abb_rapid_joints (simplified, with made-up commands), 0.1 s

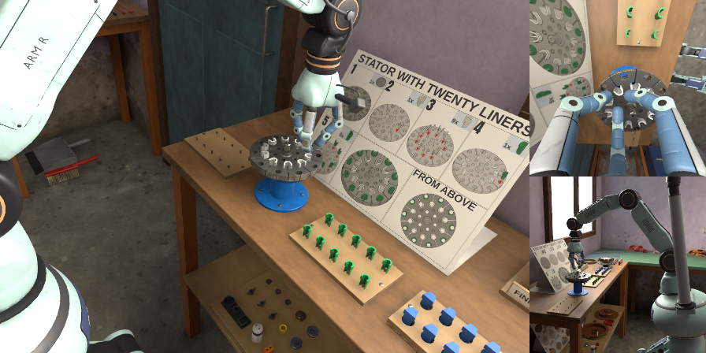R joints 3 22 87 0 60 -157, 516 -26 151, 1 -1 -100, -90 43 -1, 21, tips 0 -17 146, 17 10 147, -15 9 146. Torso joints 200. Base. Camera 16 -510 568, 50 62 -60, 81 -59 7
MoveAbsJ [2.8,22.2,87.0,0.2,60.1,-157.2], v10, fine, tool0;
g_MoveTo 20.5;
Set_thumb [0.0,-17.3,146.4];
Set_index [17.4,9.9,146.8];
Set_middle [-15.0,8.8,146.2];
Set_torso [200.2];
Set_base [0.0,0.0,0.0];

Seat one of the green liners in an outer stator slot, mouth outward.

MoveAbsJ [5.8,19.6,90.5,1.1,59.1,-137.0], v200, fine, tool0;
g_MoveTo 19.5;
Set_thumb [0.0,-17.5,146.4];
Set_index [15.2,9.1,146.7];
Set_middle [-14.6,8.4,146.2];
Set_base [-0.1,0.2,0.0];
